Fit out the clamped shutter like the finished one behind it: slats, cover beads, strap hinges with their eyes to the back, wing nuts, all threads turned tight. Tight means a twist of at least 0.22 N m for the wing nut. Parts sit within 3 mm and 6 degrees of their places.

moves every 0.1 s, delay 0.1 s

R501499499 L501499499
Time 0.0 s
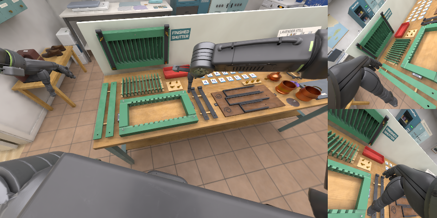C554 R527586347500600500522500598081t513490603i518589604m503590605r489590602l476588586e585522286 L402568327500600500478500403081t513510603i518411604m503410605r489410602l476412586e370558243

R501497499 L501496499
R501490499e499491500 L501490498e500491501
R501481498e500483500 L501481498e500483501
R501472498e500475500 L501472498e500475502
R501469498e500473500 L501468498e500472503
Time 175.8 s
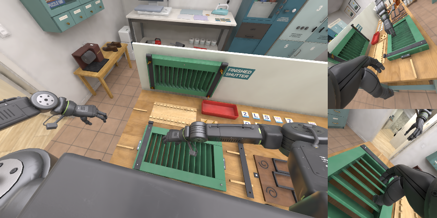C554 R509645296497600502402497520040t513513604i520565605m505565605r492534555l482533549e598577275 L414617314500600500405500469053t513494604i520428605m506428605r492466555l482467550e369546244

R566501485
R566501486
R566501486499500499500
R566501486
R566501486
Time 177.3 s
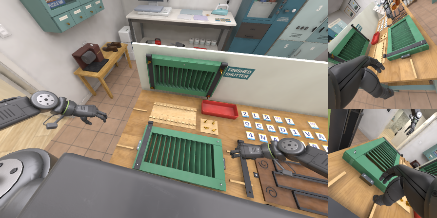C554 R594647278498600501402497520040t513513604i520565605m505565605r492534555l482533549e625556221 L414617314500600500405500469053t513494604i520428605m506428605r492466555l482467550e369546245

R545524490e500505511
R528533494e499510520
R514533497e498512521
R504524498e498511514
Re499505507
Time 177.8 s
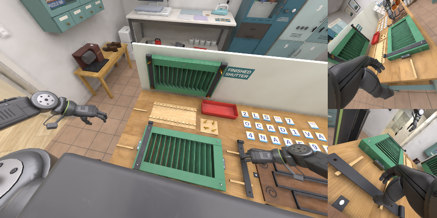C554 R608658275498600500402498520040t513513604i520565605m505565605r492534555l482533549e624559225 L414617314500600500405500469053t513494604i520428605m506428605r492466555l482467550e369546244

hold
R499500499
hold
R499501499
R499506498
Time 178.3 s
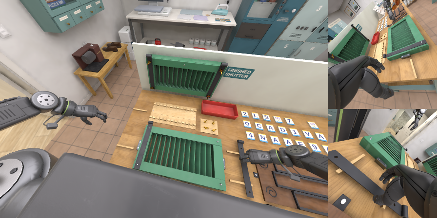C554 R609660275498600500402498520040t513513604i520565605m505565605r492534555l482533549e624560227 L414617314500600500405500469053t513494604i520428605m506428605r492466555l482467550e369546245

R498512498
R499515498
R499515498
R499510499
R499505499
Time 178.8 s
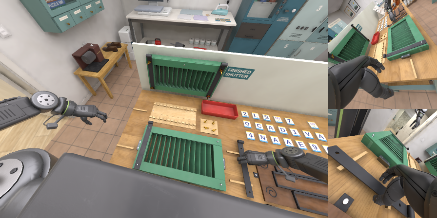C554 R608665275498600500402498520040t513513604i520565605m505565605r492534555l482533549e624563229 L414617314500600500405500469053t513494604i520428605m506428605r492466555l482467550e369546245

R500501499
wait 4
R499499500
hold
hold
hold
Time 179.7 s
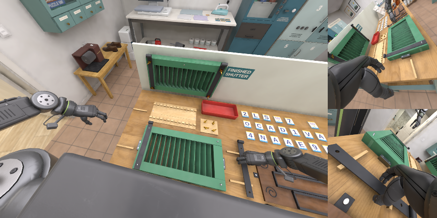C554 R608666275498600500402498520040t513513604i520565605m505565605r492534555l482533549e624563230 L414617314500600500405500469053t513494604i520428605m506428605r492466555l482467550e369546245

Rt500503500i500497500m500497500
Rt500508500i500492500m500491500
Rt500502500i500499500m500499500
Rt501511498i500495499m500495498r500500499l501500499
Rt500502500i500497500m500496500r500500501l501500501
Rt500503500r500500501
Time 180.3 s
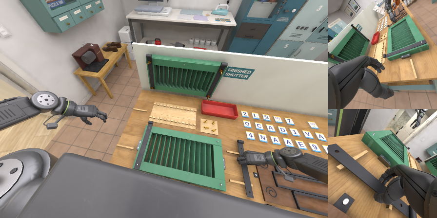C554 R608666275498600500402498520028t513519604i520560605m505560605r492534555l482533549e623563230 L414617314500600500405500469053t513494604i520428605m506428605r492466555l482467550e369546245

Ri500499500m500499500
R500500499t501513497i499496499m500496498r500500498l500500499
Rt502523493i499492497m500492496l500500498
Rt503526491i499489497m499490496
Rt502526491i499487496m499488495r500500497l501500498
Rt502525492i499487497l501500498
hold
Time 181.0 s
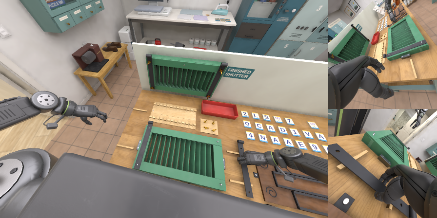C554 R608666275498600500402498520025t513521604i520559605m505559605r492534553l483533548e623563230 L414617314500600500405500469053t513494604i520428605m506428605r492466555l482467550e369546245

Rm500488496r500500498l500500498
R500498499
R500489499
R499477499r500500498l500500498
R498460500
R493448500
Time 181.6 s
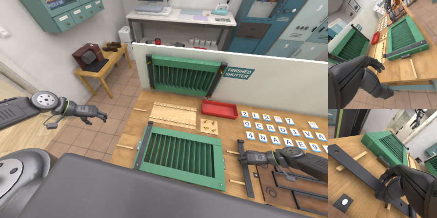C554 R608663275499600500402499520025t513522604i520559605m505559605r492534551l482533545e624562228 L414617314500600500405500469053t513494604i520428605m506428605r492466555l482467550e369546244

R476454504m499487495r500501498l500501499
R457469508
R441485512
R435493513
R434497513
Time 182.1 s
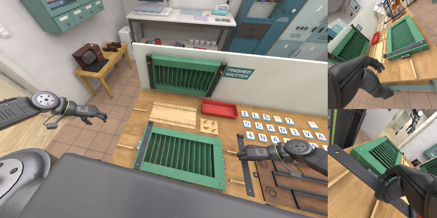C554 R596647278499600500402499520025t513522604i520559605m505559605r492534548l482534543e625555221 L414617314500600500405500469053t513494604i520428605m506428605r492466555l482467550e369546245

R437500512e499506529
R455510508t503524491r499501499l500501499
R474518504
R490516500
R497509499
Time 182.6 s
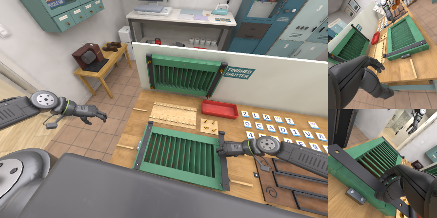C554 R573649282499600500402499520025t513522604i520559605m505559605r491535547l482535543e625558231 L414617314500600500405500469053t513494604i520428605m506428605r492466555l482467550e369546244

hold
hold
hold
R501501499500499500500
R502503499
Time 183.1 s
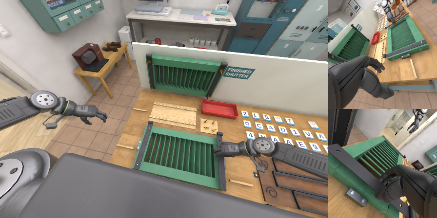C554 R572652282499600500402499520025t513522604i520559605m505559605r491535547l482535543e624559233 L414617314500600500405500469053t513494604i520428605m506428605r492466555l482467550e369546244

R502506499500499499500
R501507499500499499500
R500505499
R500503499
R499501500
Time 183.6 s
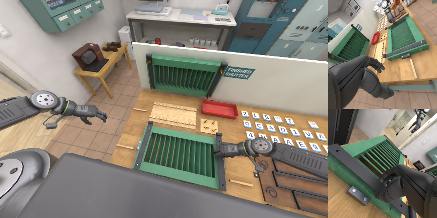C554 R573654282499600500402499519025t513522604i520559605m505558605r491535547l482535543e624561234 L414617314500600500405500469053t513494604i520428605m506428605r492466555l482467550e369546244

R498501500
hold
R498501500
R498500499
R498499499
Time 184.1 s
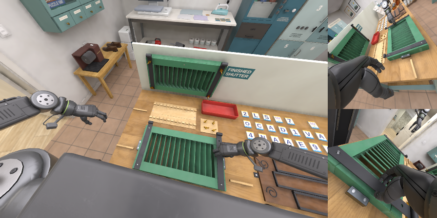C554 R572655283499600500402499519025t514521604i520558605m505558605r491535547l482535543e623561235 L414617314500600500405500469053t513494604i520428605m506428605r492466555l482467550e369546244

hold
R500499499
hold
hold
hold
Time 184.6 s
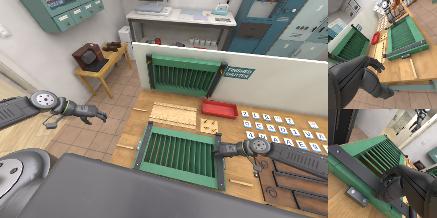C554 R572655283499600500402499519025t514521604i520558605m505558605r491535547l482535543e623561235 L414617314500600500405500469053t513494604i520428605m506428605r492466555l482467550e369546244

R500501499499500500500t501525491m500488496r500501500
R500503499498499500500
hold
hold
hold
R500501499t501518494i499491497m500491497
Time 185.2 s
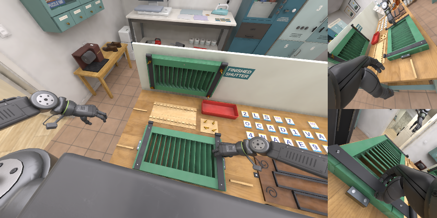C554 R572656283499600498402500518025t513521604i520558605m505558605r491536547l482535543e623562236 L414617314500600500405500469053t513494604i520428605m506428605r492466555l482467550e369546244

Rt500506498i500497499m500497499
Rt500499500i500501500m500501500
Rt500499500i500501500m500502500
R500499499i500501500
R500488499
R500476501500501500500t499499500i500499500m500500501r500498508l501498507
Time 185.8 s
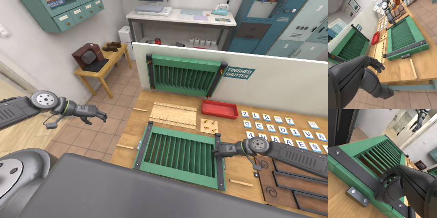C554 R572656283499600498402500518028t513519604i520560605m505560605r491536547l482535543e623562236 L414617314500600500405500469053t513494604i520428605m506428605r492466555l482467550e369546244

R503470513500505499500t500504500m500498500
R505472527500511499500t500508499i499496500m500496499r500499505l501498505
R508482542500516500500t500501500i499500500m500499500r500500503l500500503e498495516
R509492551501519500500t500497500i500501500l500500501e496498524
R511498556501521500500m500502501e494500529
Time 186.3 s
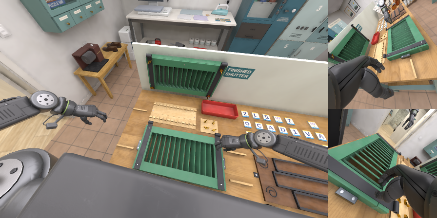C554 R573646291500600498404501528021t513524604i519557605m505557605r491534554l482533549e624558236 L414617314500600500405500469053t513494604i520428605m506428605r492466555l482467550e369546245

R511500557501522500500
R511501557501522499500
R510501557501522499500
R510501558502522499500
R511502557502521499500e484503537
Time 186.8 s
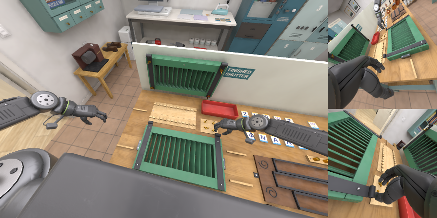C554 R578646315500600498418501557027t513519604i520559605m505559605r491534556l482533550e620559249 L414617314500600500405500469053t513494604i520428605m506428605r492466555l482467550e369546244

R510510551502519499500e482505536
R508519542502516499500
R505528526501511499500
R503531512
R501523502
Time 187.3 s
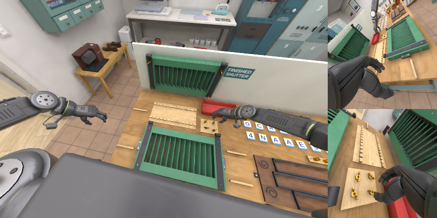C554 R581652336500600499436501577028t513519604i520559605m505559605r491534556l482533550e613563262 L414617314500600500405500469053t513494604i520428605m506428605r492466555l482467550e369546244

hold
R501503498501500500500
hold
hold
hold
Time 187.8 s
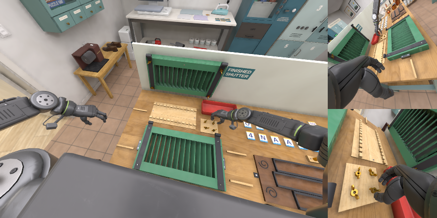C554 R582658337500600500437500578028t513519604i520559605m505559605r491534556l482533550e611568263 L414617314500600500405500469053t513494604i520428605m506428605r492466555l482467550e369546244

R500508500500499500500
R500515499500498500500
R500520499
R500519499
R500513499
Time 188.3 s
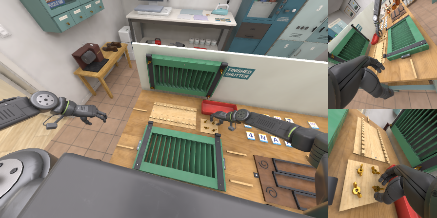C554 R582663337500600500436500576028t513519604i520559605m505559605r491534556l482533550e610572264 L414617314500600500405500469053t513494604i520428605m506428605r492466555l482467550e369546244

hold
hold
hold
Rt500504500i500496500m500495500
hold
Ri500496500m500495500
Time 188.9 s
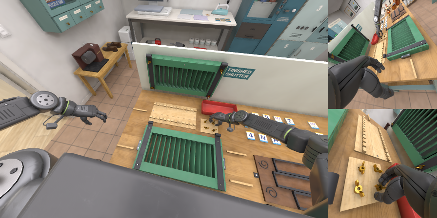C554 R582665337500600500436500576024t513521604i520558605m505557605r491534556l482533550e608575264 L414617314500600500405500469053t513494604i520428605m506428605r492466555l482467550e369546244

Rt500503500i500496500m500495500
Rt500503500i500496500m500495500
Ri500495500m500495500
Rt500503501i500495500m500495500
Ri500495500m500495500
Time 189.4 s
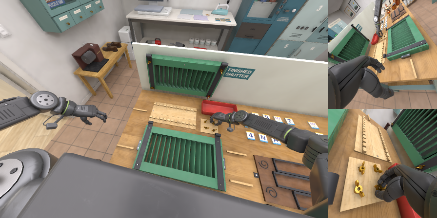C554 R582665337500600500436500576014t513525604i520553605m505550605r491534556l482533550e608575264 L414617314500600500405500469053t513494604i520428605m506428605r492466555l482467550e369546244

Rt499503500i500495500m500499500
Rt499501500i500495500
Ri500495500
Rt500503499i499499499m500498499
Rt500508498i499497499m500495498r500500499l500500499
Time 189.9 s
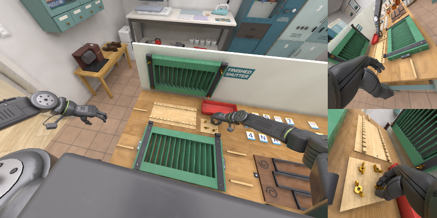C554 R582665337500600500436500576010t513526605i521547606m505549606r491534556l482533550e608575264 L414617314500600500405500469053t513494604i520428605m506428605r492466555l482467550e369546244

Rt501512496i499496497m499493497r500500497l500500498
Rt501511497i499495498l501500498
Rl501500498
Rr500500498l501500498
Rr500500498
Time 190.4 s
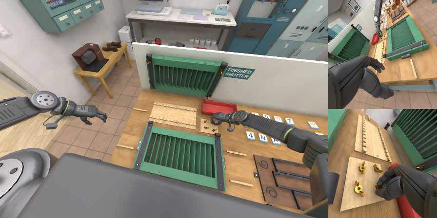C554 R582665337500600500436500576007t513528604i520547605m505548605r491534553l483533548e608575264 L414617314500600500405500469053t513494604i520428605m506428605r492466555l482467550e369546244

hold
Rr500500498l500500498
R500495499
R500485499
R500470499r500501498l500501498
R499455499500499500500e514465497
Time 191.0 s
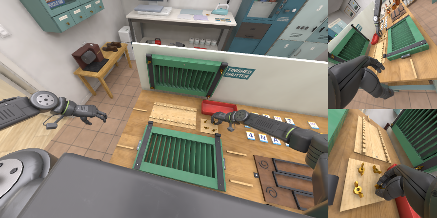C554 R582662337500600500436500576007t513528604i520547605m505548605r492534550l482533545e609574263 L414617314500600500405500469053t513494604i520428605m506428605r492466555l482467550e369546244

R488452498500497500500e511461501
R470460495500494501500e504465508
R453475493500491501500t500510497r500501499l500501499e496474514
R442488492500489500500
R437495492500489500500
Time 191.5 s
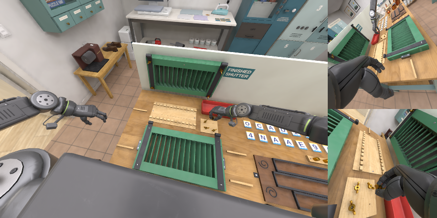C554 R571646336500600500430500571007t513528604i520547605m505548605r492535548l482535543e612559265 L414617314500600500405500469053t513494604i520428605m506428605r492466555l482467550e369546244

R436498491500488500500e481498525
R436499490500488500500e480504523
R436500490499488501500e479510521
R436499490500489501500e476510523
R436499490500489501500
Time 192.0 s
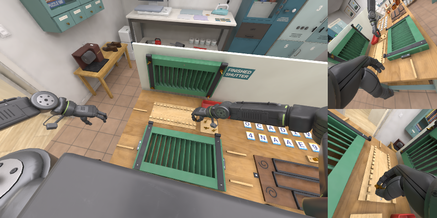C554 R543646332500600500418500558007t513528604i520547605m505548605r492536547l482535543e604557276 L414617314500600500405500469053t513494604i520428605m506428605r492466555l482467550e369546244

R436499490500488500500
R436499491500488500500
R436499491500488500500e461506526
R436499490500488501500e458506525
R437499490500488501500
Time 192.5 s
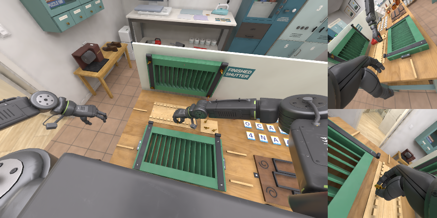C554 R515646329501600500409501542007t513528604i520547605m505548605r492536547l482535543e591561287 L414617314500600500405500469053t513494604i520428605m506428605r492466555l482467550e369546244

R437499490500489501500
R437499491501489500500e457519514
R437499491501488500500
R439501491501489501500t499510497r500501499
R443503491500490501500
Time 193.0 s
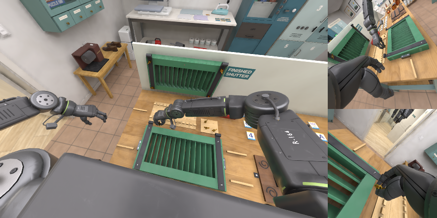C554 R487646325501600500403501526007t513528604i520547605m505548605r492536547l482535543e572566295 L414617314500600500405500469053t513494604i520428605m506428605r492466555l482467550e369546244

R456509492500492501500
R475516495
R492518497
R500512499
R502505499501500500500
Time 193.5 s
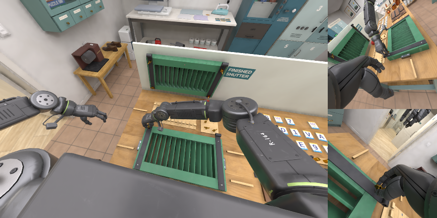C554 R473651323500600499401500517007t512528604i520547605m505548605r492536547l482535542e557573296 L414617314500600500405500469053t513494604i520428605m506428605r492466555l482467550e370546244

hold
hold
hold
R501500499
R501501500
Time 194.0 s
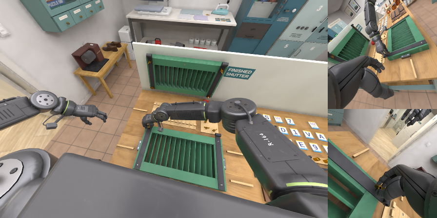C554 R473652323500600500401500517007t512528604i520547605m505548605r492536547l482535542e557574295 L414617314500600500405500469053t513494604i520428605m506428605r492466555l482467550e370546244

R501502500
R500502499
R501502498e500507497
Re501509496
R502501498
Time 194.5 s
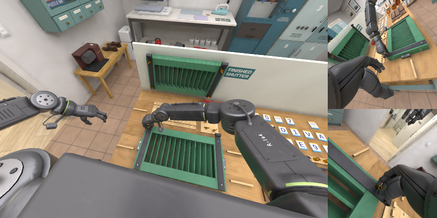C554 R473653324500600500401500517007t512528604i520547605m505548605r492536547l482535542e557575295 L414617314500600500405500469053t513494604i520428605m506428605r492466555l482467550e370546244

R502501498
R501501499500503500500
R500500499500507500500
R500501499500513500500
R501501499500518500500
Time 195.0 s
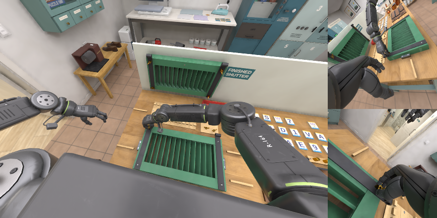C554 R473654323500600500402500522007t512528604i520546605m505548605r492536547l482535542e557577294 L414617314500600500405500469053t513494604i520428605m506428605r492466555l482467550e369546244

R501501499500521500500
R501500499500522500500
R501499499500521500500
R501497499501519500500
R501495499501513500500t503510497
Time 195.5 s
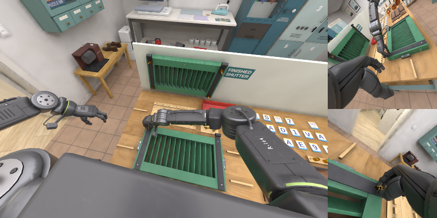C554 R473654323500600499413501550007t511528604i520546605m505549606r492536547l482535542e559580292 L414617314500600500405500469053t513494604i520428605m506428605r492466555l482467550e370546244

R501493499
Rt503509498
Rt502510497
R501497499t502507498i499498499m500493497
Rt501501500i500501501m500496499r500499501l500500501
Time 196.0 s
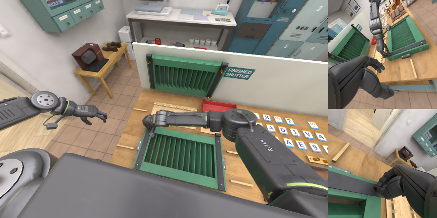C554 R473652323500600500418500557000t513533603i519544604m505549606r492536547l482535542e560583291 L414617314500600500405500469053t513494604i520428605m506428605r492466555l482467550e370546244

Ri500500501m500495498r500499502
Rt500502499i500499500m500496498r500499501
Rt500501499i500499499m500499499r500501500
Rt500499500i500500499m500501500r500501499l500500499
Ri500502500m500502500
Rt500497500i500503500m500502500r500500499
Rt500497500i500504500m500502499
Rt500493500i500508500m500506499r500499501l500500501
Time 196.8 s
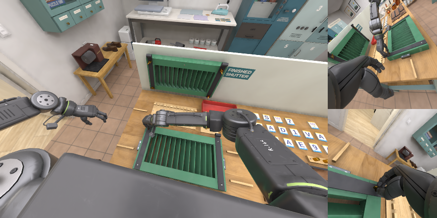C554 R473652324500600500418500557004t512531603i519546604m505551606r492536547l481535542e560583291 L414617314500600500405500469053t513494604i520428605m506428605r492466555l482467550e369546244

Rt500490501i500511501m500509499r500498503l501498502
Rt500491501i501510501m500507500r500498505l500499504
Ri501507501r500499503l501499505
Rl500499504
Rt500498500r500500502l501499503
